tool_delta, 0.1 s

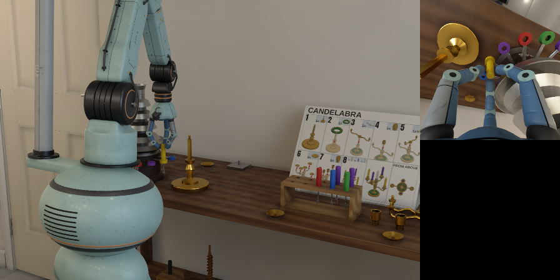R -162 482 1930, -1 100 0, -75 -1 66, 25, tips 0 -20 146, 18 10 147, -18 10 147. Base. Camera 626, 0 24 97, 100 0 0

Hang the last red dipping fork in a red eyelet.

R500497482501501501503t500498500i501501500m499501500 B500500500
